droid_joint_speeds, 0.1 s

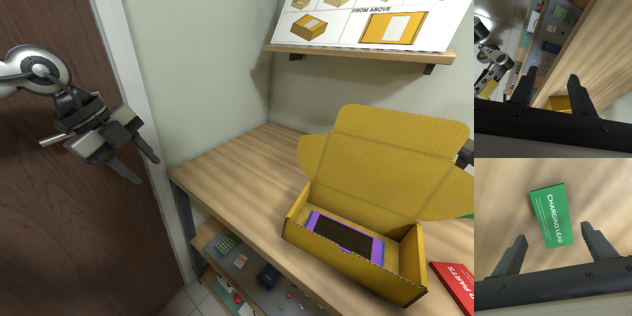R joints 90 64 -85 50 -93 94 -106, 472 -571 869, 0 0 -100, -100 -2 0, 78. L joints 125 58 -116 108 -62 67 -78, 443 192 959, 15 -38 -91, 83 -46 32, 44. Torso joints 305. Base. Head 0 34. Camera 128 0 1197, 83 0 -56, 0 -100 0

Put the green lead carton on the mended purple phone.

[-0.27, 0.02, -0.01, -0.02, 0.07, -0.26, -0.03, 0.29, 0.00, 0.00, 0.00, 0.00, 0.00, 0.00, 0.00, 0.59, 0.000, 0.000, 0.000, 0.00, 0.00, 0.00]
